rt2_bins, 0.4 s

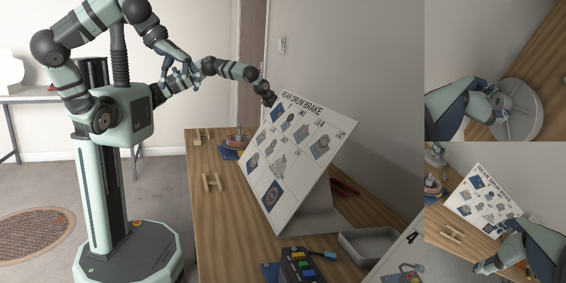R 443 -301 308, -2 0 -100, 98 18 -2, 75, tips 13 -5 104, 20 83 105, 5 83 105, -9 34 56. L 664 272 53, -1 0 -100, -94 -34 1, 29, tips 13 -15 105, 20 -58 105, 5 -56 105, -8 -34 49. Base. Camera 764 -993 421, -30 89 -33, 95 32 0

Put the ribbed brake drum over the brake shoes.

0 128 128 128 128 128 128 18 128 128 128 128 128 128 128 128 128 128 128 128 121 110 175 128 128 128 212 128 125 127 127 131 127 128 129 127 128 127 127 128 128 128
